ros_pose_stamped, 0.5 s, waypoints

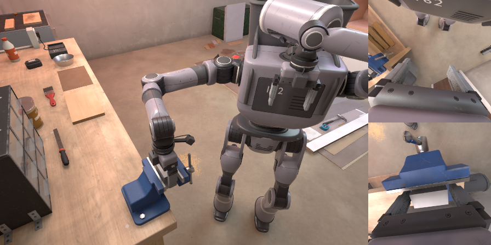R 474 -373 96, 0 -2 -100, 71 71 -1, 94. L 279 -19 321, 0 0 -100, 0 100 0, 94. Camera 920 -181 729, -74 -20 -65, -26 97 -1
right_pose: {position: {x: 0.4737, y: -0.3732, z: 0.0963}, orientation: {x: 0.382, y: 0.924, z: -0.008, w: 0.006}}
right_gripper: {position: 0.0938}
left_pose: {position: {x: 0.2791, y: -0.0186, z: 0.3209}, orientation: {x: 0.001, y: -1.000, z: 0.001, w: 0.000}}
left_gripper: {position: 0.0940}

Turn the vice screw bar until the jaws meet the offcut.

right_pose: {position: {x: 0.4729, y: -0.3732, z: 0.2073}, orientation: {x: 0.381, y: 0.924, z: -0.009, w: 0.006}}
left_pose: {position: {x: 0.2790, y: -0.0186, z: 0.3210}, orientation: {x: 0.001, y: -1.000, z: 0.001, w: 0.000}}
